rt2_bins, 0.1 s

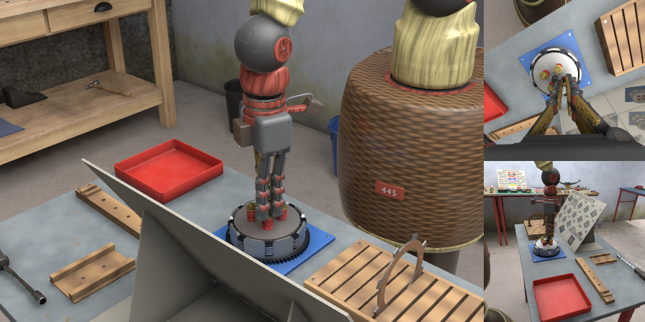R 494 -101 93, -1 0 -100, 55 84 -1, 6. Camera 1154 331 620, -71 -51 -49, -57 82 -3

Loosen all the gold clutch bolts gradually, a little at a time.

0 128 128 129 128 128 128 224
